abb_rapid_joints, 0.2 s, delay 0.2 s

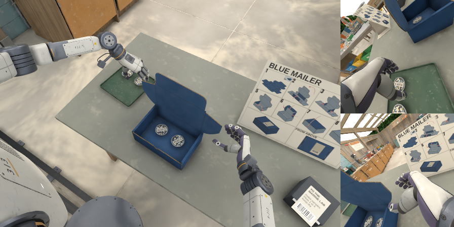R joints 53 50 -89 66 13 32 127, 614 -213 916, 1 93 -38, 100 -1 0, 60, tips 15 9 124, 21 84 125, 4 84 125, -13 85 121, -27 87 109. L joints 46 38 -55 58 -88 55 114, 619 269 842, 2 2 -100, -42 91 1, 70, tips 15 -5 124, 21 -89 125, 4 -90 125, -12 -89 122, -27 -91 109. Torso joints 805. Base. Camera 227 -311 1656, 38 35 -86, 67 -74 -1
T_ROB_R: MoveAbsJ [52.5,49.6,-89.2,66.4,13.4,31.6,126.8], vmax, fine, tool0;
T_ROB_R: g_MoveTo 59.7;
T_ROB_R: Set_thumb [15.0,9.4,124.3];
T_ROB_R: Set_index [21.4,83.8,125.2];
T_ROB_R: Set_middle [4.4,84.4,125.2];
T_ROB_R: Set_ring [-12.9,84.7,121.3];
T_ROB_R: Set_little [-27.3,86.9,108.8];
T_ROB_L: MoveAbsJ [46.4,38.1,-55.3,58.4,-87.5,55.5,114.1], vmax, fine, tool0;
T_ROB_L: g_MoveTo 69.8;
T_ROB_L: Set_thumb [15.0,-4.7,124.5];
T_ROB_L: Set_index [20.7,-89.4,125.3];
T_ROB_L: Set_middle [4.2,-89.6,125.2];
T_ROB_L: Set_ring [-12.4,-89.4,121.8];
T_ROB_L: Set_little [-27.1,-91.1,108.5];
Set_torso [804.9];
Set_base [0.0,0.0,0.0];

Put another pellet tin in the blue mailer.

T_ROB_R: g_MoveTo 59.6;
T_ROB_R: Set_thumb [15.7,10.3,124.1];
T_ROB_R: Set_index [21.3,84.0,125.2];
T_ROB_R: Set_middle [4.4,84.6,125.2];
T_ROB_R: Set_ring [-12.8,84.9,121.3];
T_ROB_R: Set_little [-27.8,87.2,108.7];
T_ROB_L: MoveAbsJ [49.5,32.9,-54.3,46.3,-86.0,56.3,107.6], vmax, fine, tool0;
T_ROB_L: g_MoveTo 69.9;
T_ROB_L: Set_thumb [15.1,-4.0,124.4];
T_ROB_L: Set_index [20.8,-89.7,125.3];
T_ROB_L: Set_middle [4.2,-89.5,124.9];
T_ROB_L: Set_ring [-12.3,-89.3,121.6];
T_ROB_L: Set_little [-27.2,-91.8,108.5];
